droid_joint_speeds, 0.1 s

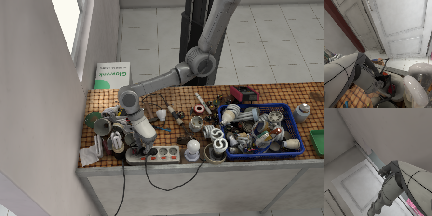R joints 68 15 -24 106 31 -49 100, 665 129 836, 5 100 -4, 95 -4 32, 104, tips 9 -10 133, 25 112 135, 7 113 135, -11 113 131. L joints 25 6 -25 66 -21 -96 123, 639 275 66, 19 2 -98, 5 -100 -1, 3, tips 16 -36 134, 18 -64 135, 7 -48 68, -11 -47 60. Torso joints 881. Camera 998 716 1144, -43 -39 -81, -68 74 0

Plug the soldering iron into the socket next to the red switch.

[0.00, 0.00, 0.00, 0.00, 0.00, 0.00, 0.00, 0.00, 0.000, 0.000, 0.000, 0.000, 0.000, 0.000, 0.000, 0.000, 0.000, 0.000, 0.000, 0.000, 0.00, 0.01, 0.01, 0.00, 0.00, 0.01, -0.01, 1.00, 0.000, 0.000, 0.000, 0.000, 0.000, 0.000, 0.000, 0.000, 0.000, 0.000, 0.000, 0.000, 0.000]
